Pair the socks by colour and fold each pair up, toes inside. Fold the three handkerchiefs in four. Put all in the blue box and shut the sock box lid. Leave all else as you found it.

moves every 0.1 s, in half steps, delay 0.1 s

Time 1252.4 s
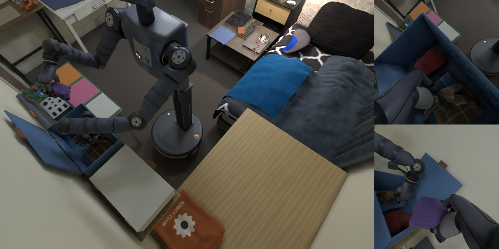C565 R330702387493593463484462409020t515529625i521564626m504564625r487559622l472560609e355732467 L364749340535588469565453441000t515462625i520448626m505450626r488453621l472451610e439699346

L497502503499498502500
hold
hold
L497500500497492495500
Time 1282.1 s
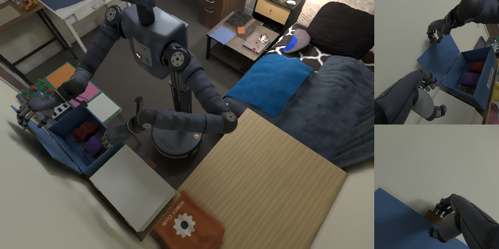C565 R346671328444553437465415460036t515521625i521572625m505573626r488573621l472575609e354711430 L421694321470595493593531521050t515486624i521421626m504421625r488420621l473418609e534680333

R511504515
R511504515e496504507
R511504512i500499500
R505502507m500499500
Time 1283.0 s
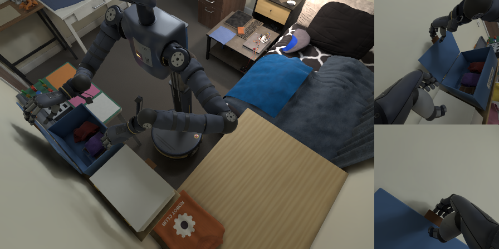C565 R350671331443553437465415460036t515522625i521572626m504572625r488572621l472574609e354712431 L421694320470595493593531521050t515486624i521421626m504421625r488420621l473418609e534680333

R505498507t501507498i500495499m500498499r500496500l500496500
R506498508t500504499m500498500r500497500l500497500
R508498509i500497500
R508500509
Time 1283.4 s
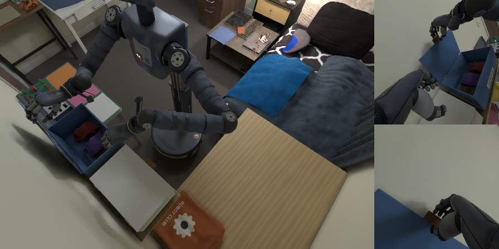C565 R351670333444553437465415460023t516531623i521567625m504569625r488565621l472567609e354713431 L421694320470595493593531521050t515486624i521421626m504421625r488420621l473418609e534680333

R508502509t500502500i500498500m500498500r500499500l500498500
R503498508503500497500i500498500r500498500
R499496504507500492500t500502500i500497500m500498500l500498500
R497494503509500492500t500502500m500498500r500498500l500498500
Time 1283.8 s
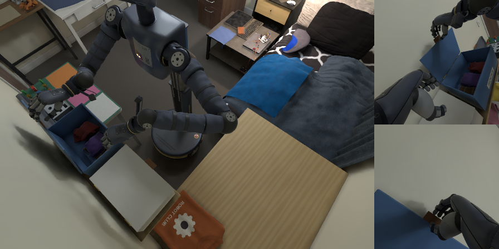C565 R352670335444555437464416459019t516532623i521565625m504567625r488563621l472565609e354713431 L421694320470595493593531521050t515486624i521421626m504421625r488420621l473418609e534680333

R500496503509500492500t500502500i500497500r500498500l500498500
R502498504509500492500t499495501i500501500r500503500l500503500e491480492
R503502505511500491500l500504500
R505504507511500491500i500502500e490478494
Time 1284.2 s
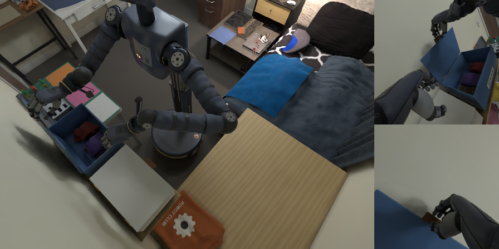C565 R353670336448562442459422453019t515531623i521564625m504566625r488564621l472566609e353709429 L421694320470595493593531521050t515486624i521421626m504421625r488420621l473418609e534680333

R506506508511500491500e488478495
R506504508507500492500e493488499
R508506509
R509506511501500498500
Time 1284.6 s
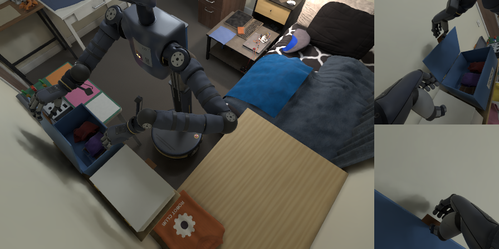C565 R354672337452569445454428449022t515528624i521566625m504566625r488566621l472568609e352707429 L421694320470595493593531521050t515486624i521421626m504421625r488420621l473418609e534680333

R509506511
R509506511
R509508511
R509506511
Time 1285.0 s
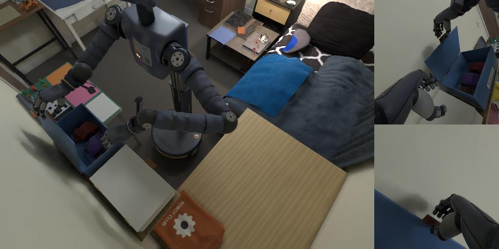C565 R356673340452569446454428448022t515528624i521566625m504566625r488566621l472568609e352708429 L421694320470595493593531521050t515486624i521421626m504421625r488420621l473418609e534680333

R508506509
R505504507
hold
hold
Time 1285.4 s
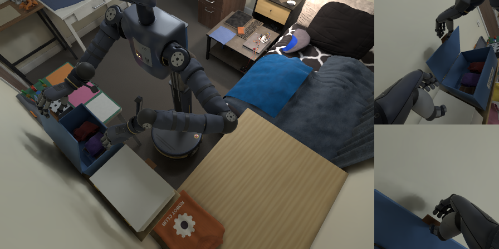C565 R358674341452569446454428448023t515528624i521566625m504566625r488566621l472568609e352709430 L421694320470595493593531521050t515486624i521421626m504421625r488420621l473418609e534680333

hold
R511506512497500503500
R522514524495500506500
R526522531492500506500
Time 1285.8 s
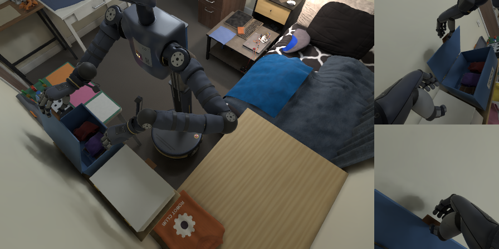C565 R360675343451568445455427449023t515528624i521566625m504566625r488566621l472568609e352710430 L421694320470595493593531521050t515486624i521421626m504421625r488420621l473418609e534680333

R528526532492500506500
R529532533492500506500e499528528
R529536533491500508500
R529540533492500509500
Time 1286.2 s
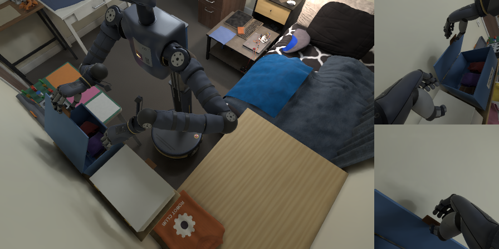C565 R366681350448561441459421454023t515528624i521566625m504566625r488566621l472568609e353716436 L421694320470595493593531521050t515486624i521421626m504421625r488420621l473418609e534680333

R528542532492500509500
R526546531491500508500
R525548529491500508500e504528541
R523548525491500508500t500501500e503524542
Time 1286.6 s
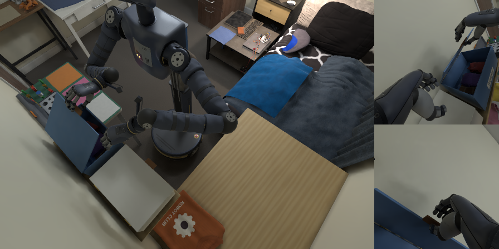C565 R372692358444553436465415460023t515528624i521566625m504566625r488566621l472568609e355725447 L421694320470595493593531521050t515486624i521421626m504421625r488420621l473418609e534680333

R520550523489500509500e507524541
R519552521491500508500t500501500e507524541
R517554520491500508500t500501500e509522539
R516554519491500508500t500501500e507518538
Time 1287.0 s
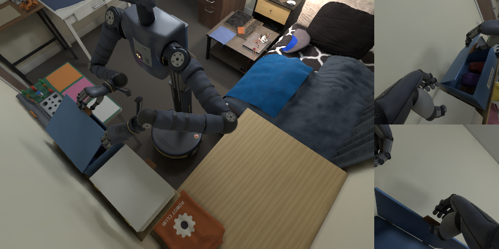C565 R376701362441545433470411466023t515528624i521566625m504566625r488566621l472568609e356729454 L421694320470595493593531521050t515486624i521421626m504421625r488420621l473418609e534680333

R515556516491500508500e508516533
R512552513492500509500t501502500e506514529
R509548511493500508500e506510524
R506546508492500506500
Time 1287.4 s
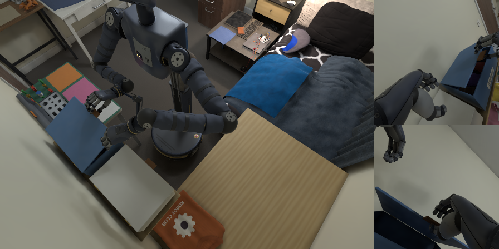C565 R379713365438536430476407473023t515528624i521566625m504566625r488566621l472568609e357733461 L421694320470595493593531521050t515486624i521421626m504421625r488420621l473418609e534680333

R505544507492500506500
R505540504493500505500t500502500
R503536503496500505500
R503532503496500505500
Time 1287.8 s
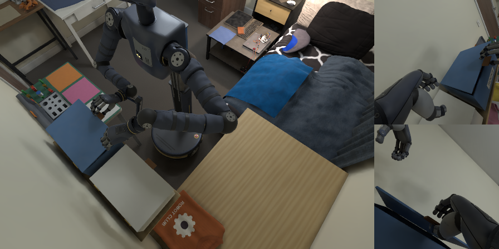C565 R380722366437529428480404478022t515528625i521566625m504566625r488566621l472568609e359735465 L421694320470595493593531521050t515486624i521421626m504421625r488420621l473418609e534680333

R500528503496500505500t500501500
R500522500496500502500
R500520500496500502500
R500518500e500500497
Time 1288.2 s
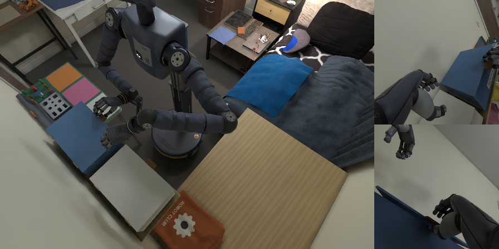C565 R381727367436525427483403481022t515528625i521566625m504566625r488566621l472568609e360736467 L421694320470595493593531521050t515486624i521421626m504421625r488420621l473418609e534680333

R500516500499500502500
R500512500
R500510500t500499499
R500508500
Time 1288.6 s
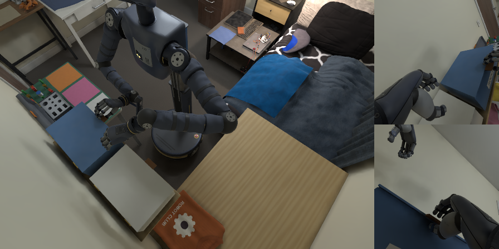C565 R381731367436524427484403482021t515529624i521566625m504566625r488566621l472568609e361736466 L421694320470595493593531521050t515486624i521421626m504421625r488420621l473418609e534680333

R500506500t500499500
R499504502
hold
hold
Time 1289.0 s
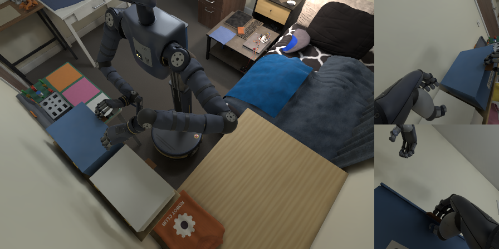C565 R380732367436524427484403482022t515528624i521566625m504566625r488566621l472568609e361737467 L421694320470595493593531521050t515486624i521421626m504421625r488420621l473418609e534680333

hold
R505498504t500491500i500509500m500509500r500509500l500509500 L502500501t500508500i500492500m500492500r500492500l500492500
R508498509t500486500i500514500m500514500r500511500l500514500 L505500504499500502500t500510500i500490500m500490500r500490500l500493500
R511498515r500511500l500511500 L506500505l501496500
R514496517r500507500l500506500 L509500505
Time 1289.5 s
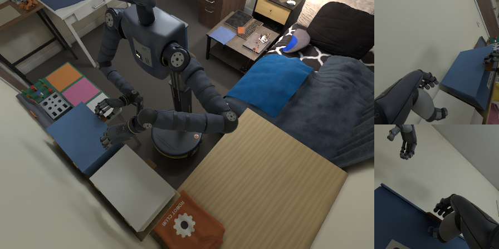C565 R381732368436524427484403482043t515518625i521576625m504576625r488575622l472579610e361737467 L422694321469595493593532521066t515494624i521413626m504413625r487412622l473411609e535680334

R516496519 L510500506
R516498519t500497500i500502500m500502500r500503500l500502500 L510502506500500503500t500503500i500497500m500497500r500497500l499496499
R516500521t500489500i500510500m500510500r500511500l501507500 L512504505t500511500i500488500m500488500r500488500l499489496
R515500523t500482500i500518500m500518500r500518500l500513497 L516506506499502502500t500516499i500484498m500483500r500484500l500489495
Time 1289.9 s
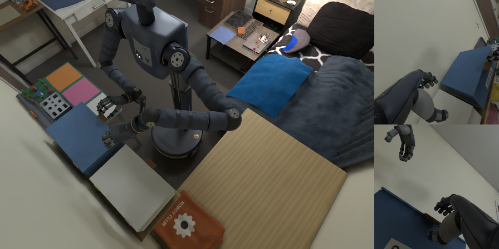C565 R385731373436524427484403482057t515511625i521583625m504583625r488583622l473586610e363738470 L424694322468594493592533521079t515500624i521406626m504406625r487406622l472406607e539677336

R509502526501498498500t500480499i500520500m500524500r500522500l500516494e493496515 L518506507499502504500l500492496
R505504531501496498500t500484498r500514500l499513494 L519508506i500495499l499493496
R498506533503494500500i500506499r500508500l499510495 L519512506499502504500r500498500
R494508532504494498500i500503499 L519512506498502506500r500499500
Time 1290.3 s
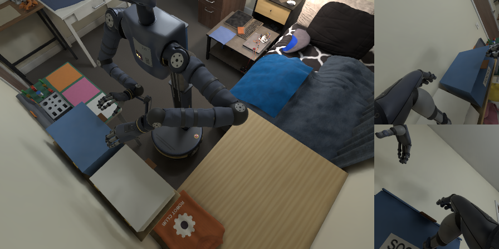C565 R387732378438525426484403481096t515491623i521603625m504606625r488604622l472601604e362737473 L428696323466594493592535519096t515512623i521394624m504394625r487394622l473399604e544674339

R492510530503494497500 L517510504499502504500
R492508528503496497500t500499500 L516510503500502503500
R490508523503496497500 L513508503500500503500
R490510521501496498500 L511508502499500504500
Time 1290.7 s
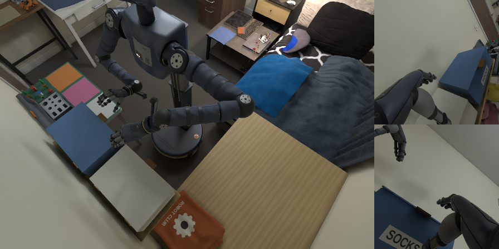C565 R385734385442529424483404477096t515488623i521605625m504607625r487606622l472603603e357735481 L432698324462592492590539518096t515512623i521394624m504394625r487393622l472399604e550666345

R489510519501496498500 L510506501
R490510518503496500500 L509506502500502503500
R490508515 L506506502
R491508511501498498500 L507504501
